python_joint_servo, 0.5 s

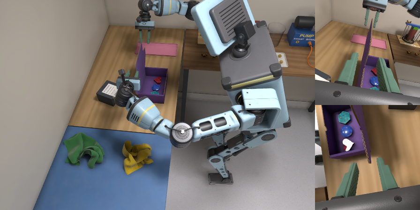R joints 120 50 -79 70 -65 92 -61, 588 -309 227, 3 49 -87, 100 -7 0, 34. L joints 110 26 -73 64 -35 63 -68, 616 17 283, -6 -96 -26, -100 7 -1, 34. Torso joints 423. Base. Camera 406 930 1207, 6 -61 -79, -100 -6 -3
right.servo_j([2.101, 0.871, -1.371, 1.230, -1.140, 1.612, -1.062])
right.gripper.move(0.034)
left.servo_j([1.923, 0.458, -1.268, 1.124, -0.603, 1.096, -1.191])
left.gripper.move(0.034)
torso.move(0.423)
base.move(0.000, 0.000, 0.000)

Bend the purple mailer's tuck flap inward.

right.servo_j([2.098, 0.779, -1.373, 1.168, -1.156, 1.591, -1.041])
left.servo_j([1.938, 0.454, -1.277, 0.998, -0.564, 1.197, -1.258])
base.move(-0.018, -0.030, 0.000)
